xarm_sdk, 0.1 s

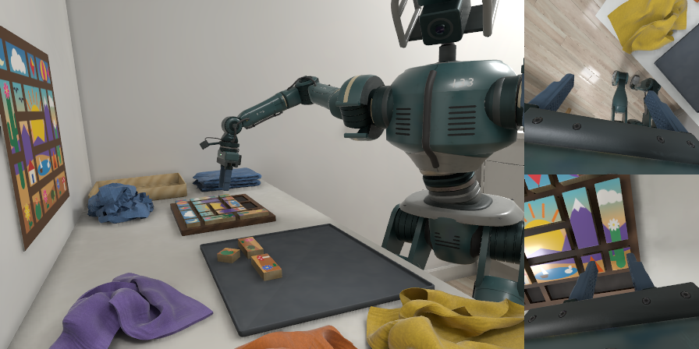R 181 -669 65, 18 -10 -98, -46 -89 0, 46. L 393 282 295, 0 0 -100, 0 -100 0, 110. Base. Camera 1042 314 338, -72 -67 -18, -67 74 -6
right.set_servo_cartesian([181.4, -669.0, 65.4, 179.9, -12.0, -27.5])
right.set_gripper_position(354)
left.set_servo_cartesian([393.4, 282.4, 295.4, -180.0, 0.0, 0.1])
left.set_gripper_position(850)
base.move(0.0, 0.0, 0.0)

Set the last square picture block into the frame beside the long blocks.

right.set_servo_cartesian([210.0, -636.8, 71.5, 179.8, -10.7, -23.9])
right.set_gripper_position(375)
left.set_servo_cartesian([393.5, 282.4, 295.3, -180.0, 0.0, 0.1])
base.move(-0.2, 0.0, 0.0)
